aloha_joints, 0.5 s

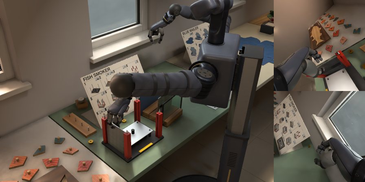R joints 81 93 -63 123 86 -70 23, 439 -380 332, 1 0 -100, 98 17 0, 22, tips 15 28 125, 24 65 125, 6 66 126, -10 40 66, -22 39 60. L joints 108 44 -126 128 67 -99 150, 430 274 175, 0 6 -100, -38 -92 -5, 23, tips 15 -28 125, 24 -66 126, 7 -66 125, -10 -40 66, -22 -39 59. Torso joints 758. Base. Camera -74 1307 1062, 30 -79 -53, -94 -35 -1
[1.884, 0.770, -2.201, 2.227, 1.167, -1.728, 2.626, 0.24, 0.015, -0.028, 0.125, 0.024, -0.066, 0.126, 0.007, -0.066, 0.125, -0.010, -0.040, 0.066, -0.022, -0.039, 0.059, 1.409, 1.617, -1.104, 2.154, 1.502, -1.217, 0.398, 0.23, 0.015, 0.028, 0.125, 0.024, 0.065, 0.125, 0.006, 0.066, 0.126, -0.010, 0.040, 0.066, -0.022, 0.039, 0.060, 0.758, 0.000, 0.000, 0.000]

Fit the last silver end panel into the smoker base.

[1.911, 0.778, -2.181, 2.238, 1.195, -1.747, 2.608, 0.25, 0.015, -0.027, 0.125, 0.024, -0.067, 0.126, 0.007, -0.067, 0.125, -0.010, -0.040, 0.066, -0.022, -0.039, 0.059, 1.409, 1.618, -1.104, 2.155, 1.502, -1.217, 0.398, 0.23, 0.015, 0.028, 0.125, 0.024, 0.066, 0.126, 0.006, 0.065, 0.125, -0.010, 0.040, 0.066, -0.021, 0.039, 0.059, 0.758, 0.000, 0.000, 0.000]
